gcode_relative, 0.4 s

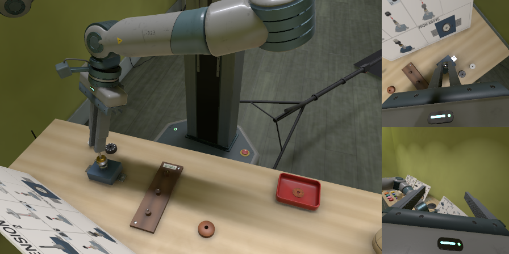R 520 -172 1388, 69 72 -7, 72 -69 0, 128. L 626 16 914, 31 -12 -94, -38 -92 0, 17. Camera 989 467 1463, -64 -34 -69, -45 89 -2

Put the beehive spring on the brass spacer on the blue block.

T2 G91 G1 X0.0 Y-0.5 Z-25.2 A0.0 B0.0 C0.0 S8.4
